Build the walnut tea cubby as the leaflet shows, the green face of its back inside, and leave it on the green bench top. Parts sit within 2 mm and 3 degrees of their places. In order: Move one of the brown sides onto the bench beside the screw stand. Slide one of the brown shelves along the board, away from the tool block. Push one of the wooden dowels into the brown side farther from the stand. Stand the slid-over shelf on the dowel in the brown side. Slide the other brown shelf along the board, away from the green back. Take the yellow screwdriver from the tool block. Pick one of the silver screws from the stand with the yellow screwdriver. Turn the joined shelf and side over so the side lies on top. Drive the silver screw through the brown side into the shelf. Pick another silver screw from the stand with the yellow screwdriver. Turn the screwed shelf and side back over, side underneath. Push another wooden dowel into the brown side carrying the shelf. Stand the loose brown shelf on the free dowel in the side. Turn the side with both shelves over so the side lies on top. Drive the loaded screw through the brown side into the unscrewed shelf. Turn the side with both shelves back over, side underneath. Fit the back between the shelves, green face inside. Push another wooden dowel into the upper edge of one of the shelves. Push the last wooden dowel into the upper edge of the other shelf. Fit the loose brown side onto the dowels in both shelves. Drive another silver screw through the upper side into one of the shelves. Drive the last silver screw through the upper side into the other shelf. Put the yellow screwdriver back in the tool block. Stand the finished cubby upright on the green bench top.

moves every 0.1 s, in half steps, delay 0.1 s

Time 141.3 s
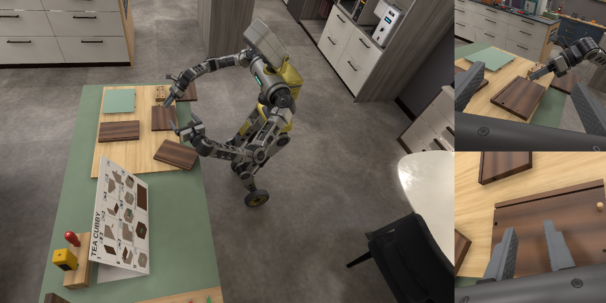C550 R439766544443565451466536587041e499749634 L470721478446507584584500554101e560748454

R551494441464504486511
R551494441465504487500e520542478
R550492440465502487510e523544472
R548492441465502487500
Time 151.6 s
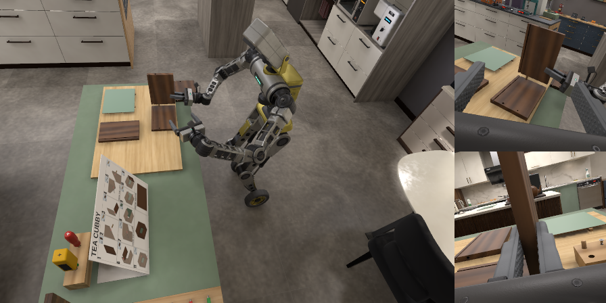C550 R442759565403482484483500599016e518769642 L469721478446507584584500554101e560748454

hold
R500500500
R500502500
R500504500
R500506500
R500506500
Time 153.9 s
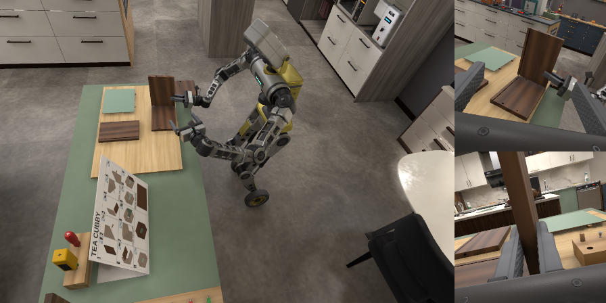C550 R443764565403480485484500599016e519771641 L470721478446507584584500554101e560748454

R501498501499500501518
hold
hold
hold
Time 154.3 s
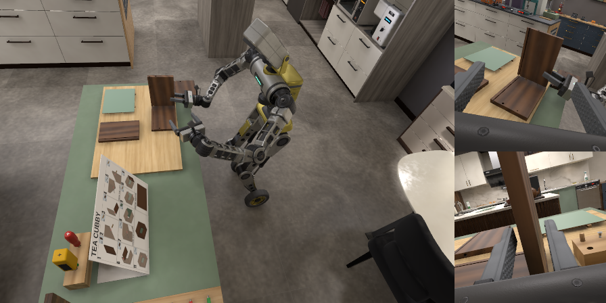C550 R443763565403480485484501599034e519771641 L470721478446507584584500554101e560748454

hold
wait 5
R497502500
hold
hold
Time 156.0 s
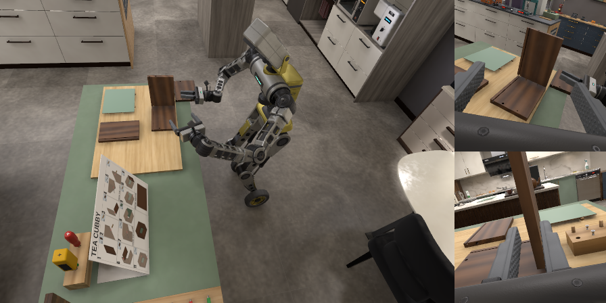C550 R458754567402494482482500598017e522770648 L470721478446507584584500554101e560748454

R503398497509494470493e438460479
R503400497509494470500
R503400497507494469500
R500402497508494467500
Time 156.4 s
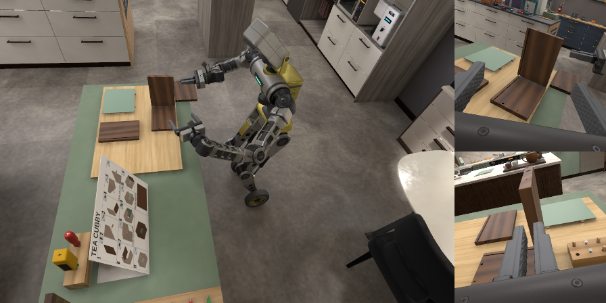C550 R459734567403514478478498598010e512763643 L470721478446507584584500554101e560748454

R493408496508494467491
R466432493510494466500
R437458489508492464500
R413482486507494466500e471452460
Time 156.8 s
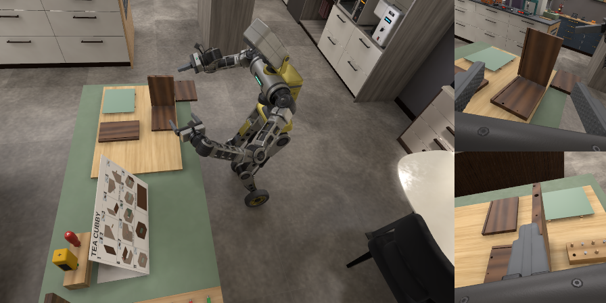C550 R451716566413542476472498596000e496745628 L470721478446507584584500554101e560748454

R400496485507494469500e478456461
R396504483507494469500e480452460
R402510486507494471500
R432528492505496480500
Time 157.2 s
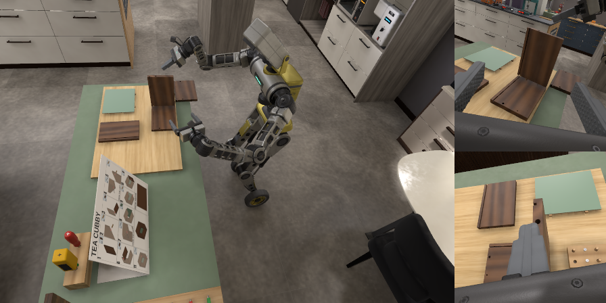C550 R433715563425561475468500595000e492737622 L470721478446507584584500554101e560748454

R463540496502498491500
R484532499501500499500
R494514500500502500500
hold
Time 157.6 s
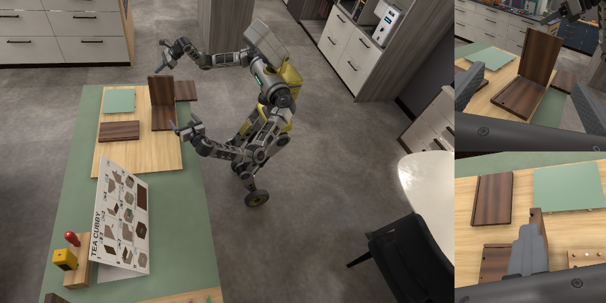C550 R425721562430567475466500594000e491735619 L470721478446507584584500554101e560748454

hold
R500510500
R500518500
R500522500
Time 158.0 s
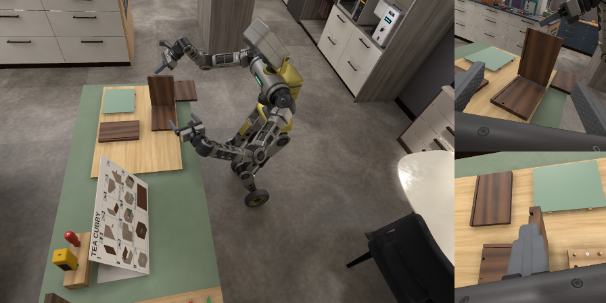C550 R425723562430567475467500594000e492736619 L470721478446507584584500554101e560748454

R500522500
R499522499
R499524499
R497532500
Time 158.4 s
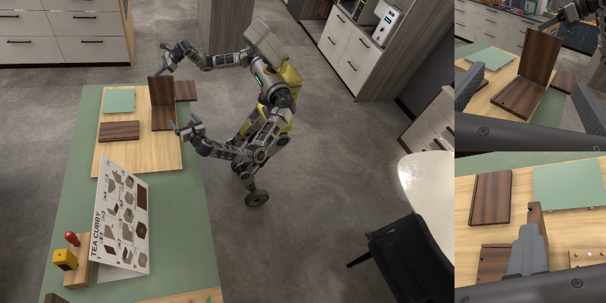C550 R426726561429565475467500594000e492738620 L470721478446507584584500554101e560748454

R494540500
R493548499
R494552500504500493500
R494558500
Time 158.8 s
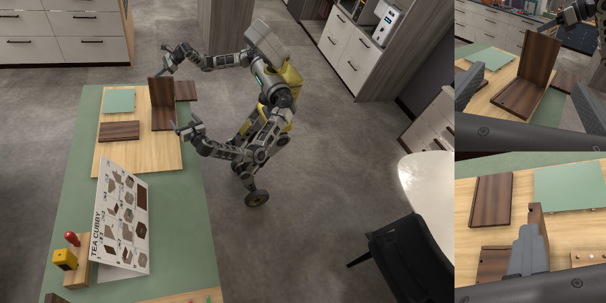C550 R425727561427563474467501594000e493740621 L470721478446507584584501554101e560748454

R493562499
R493562499
hold
hold
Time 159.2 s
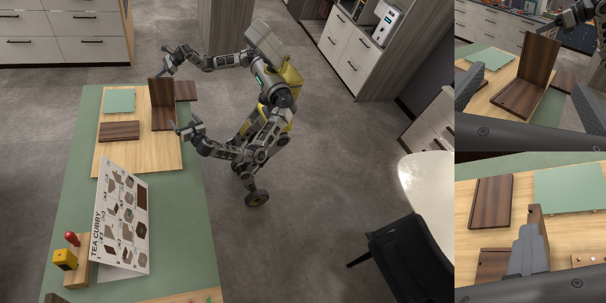C550 R425729561426562473467501594000e494742622 L470721478446507584584501554101e560748454

hold
R500540500
R501526501
R503510500
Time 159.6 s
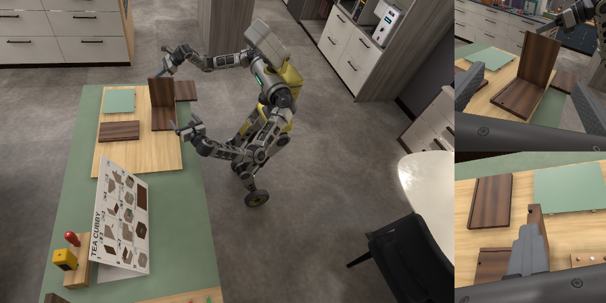C550 R425729561427563474467500594000e494742622 L470721478446507584584500554101e560748454

R504494501e495488485
R506472503
R507452507
R520446529e492464520
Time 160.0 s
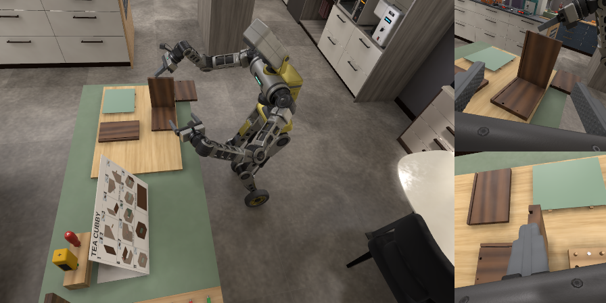C550 R426725562429566475467500594000e492739620 L470721478446507584584500554101e560748454

R534452552500500500510e497462560
R544464573500500500506e505462589
R550480578499500501500e519482598
R550506573495496509507e534512599
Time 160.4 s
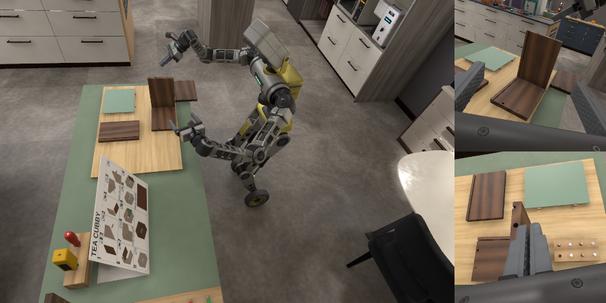C550 R433715574429566475467500594002e492731631 L470721478446507584584500554101e560748454

R548534563494494516514
R542560549492494520500
R537576534492492520505
R534584525495490512500
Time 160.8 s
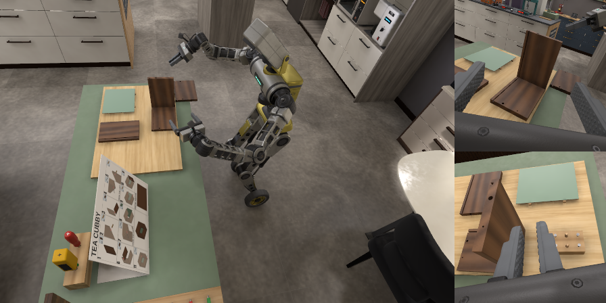C550 R443724586423556469463500593021e502738653 L470721478446507584584500554101e560748454

R535588524501490501503
R537592525505490488500
R537592525509492478500e549498545
R531578523512494478500e531498525
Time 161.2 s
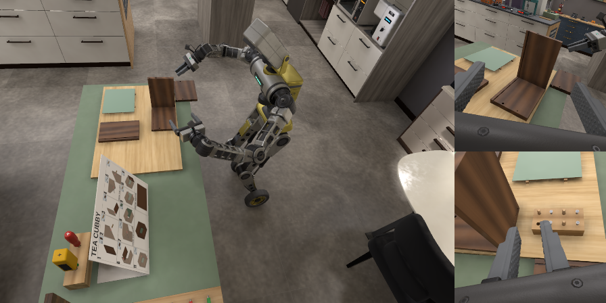C550 R451743592426558464456500590024e518743669 L470721478446507584584500554101e560748454

R523558516509494481500
R513530509
R503510503
hold
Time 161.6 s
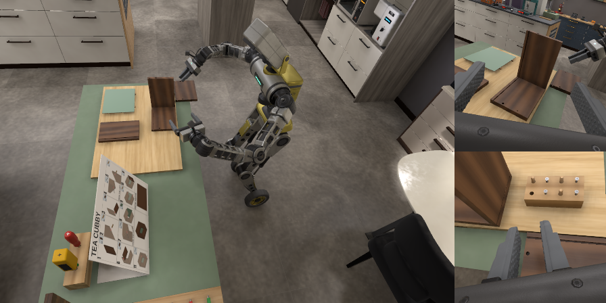C550 R455753595434567465453500588024e523742674 L470721478446507584584500554101e560748454

hold
B501500500
B507500497
B518500491
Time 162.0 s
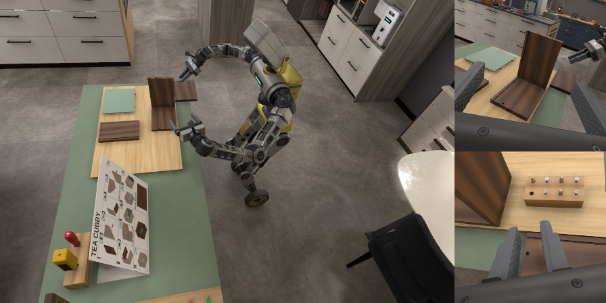C550 R455753595434567465454500589024e523742673 L469721478446507584584500554101e560748454

R497502500 B532500485
B544499480
B552499476
R499502501 B558498473
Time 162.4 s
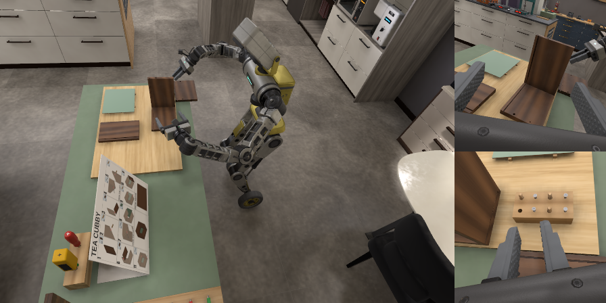C550 R442753597432567469458500591024e516742673 L451721480450507587587500550101e544748452

L499500501 B562498471
B563498470
B560499471
B555499474
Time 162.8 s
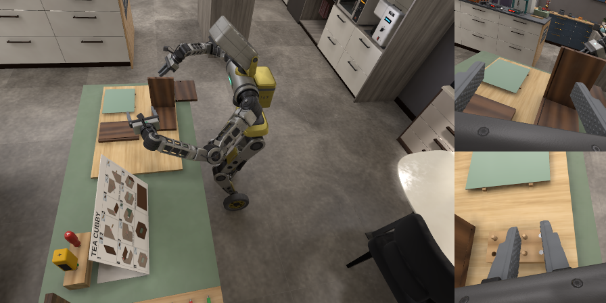C550 R416754604430567475467500594024e496742672 L413721487459507591591500541101e500748449

B547499478
B537499483
B525499488
L504498498 B512500494
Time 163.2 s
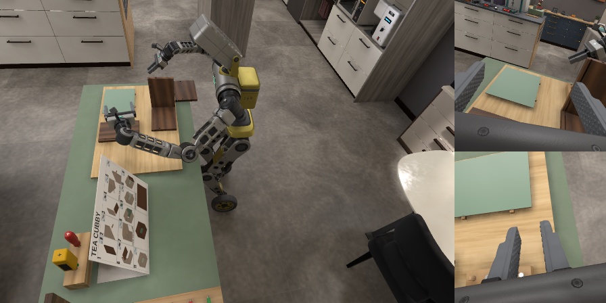C550 R403754609429567479472500596024e487742672 L394721492464507593593500536101e480748450

hold
hold
hold
hold
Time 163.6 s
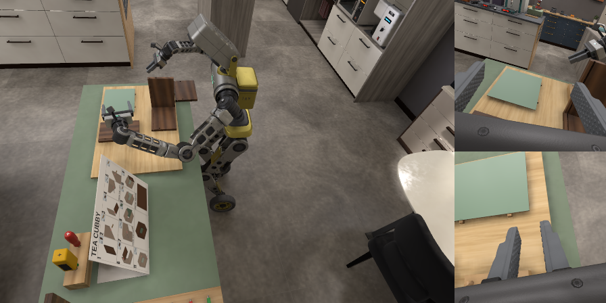C550 R402753609428567479473500596024e485742672 L393721492465507593594500535101e476748450

hold
hold
L496516513493502499500
L493534526484502496500
L489550539477504493500
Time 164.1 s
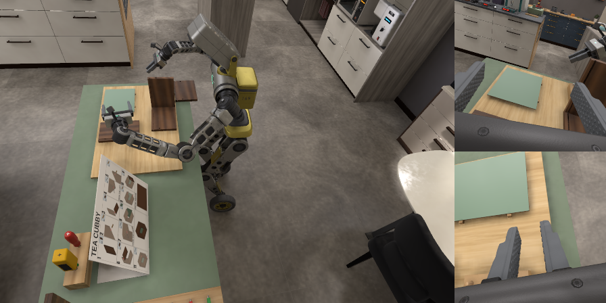C550 R402753609428567480473500596024e485742672 L392722493465509593594501535101e476748450

L487560547470506491500
L484566550467506492500
L485568552468506490500
L485566552468506490500
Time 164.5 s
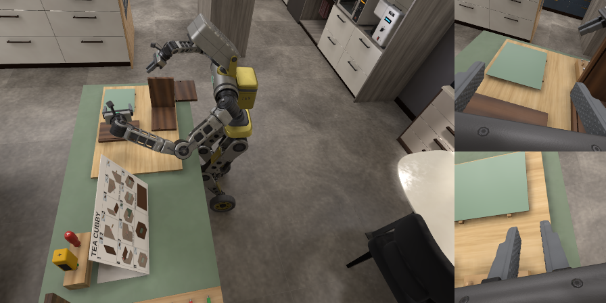C550 R402754609428567480473500596024e485742672 L389737504470533590595502531101e471746454

L484566550467506492500
L485566549467506492500
L487566547467504492500
L485564549467504492500
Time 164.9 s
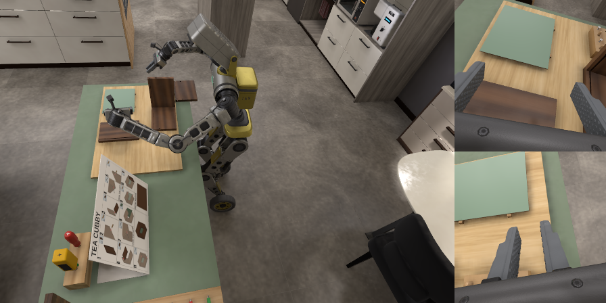C550 R402754609428567480473500596024e485742672 L385751515478555580597502526101e465743461

L484564547470506491500
L485564546470506491500
L486562544469506493500
L489552539473504494500
